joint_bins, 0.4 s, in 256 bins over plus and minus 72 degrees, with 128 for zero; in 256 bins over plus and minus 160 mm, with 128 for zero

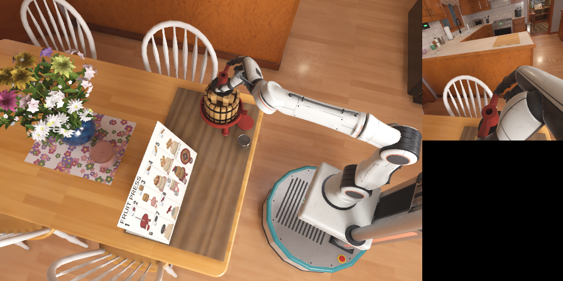R joints -6 -2 94 -66 63 107, 712 -65 1120, 72 7 -69, 10 -99 0, 72, tips 21 4 177, 21 131 178, 9 64 89, -14 61 79, -31 60 72. Torso joints 318. Base. Camera 429 574 2086, 19 -35 -92, -88 -47 0

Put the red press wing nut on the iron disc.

128 128 128 128 128 128 148 128 122 128 128 133 128 128 128 129 128 128 128 128 128 128 128 128 128 128
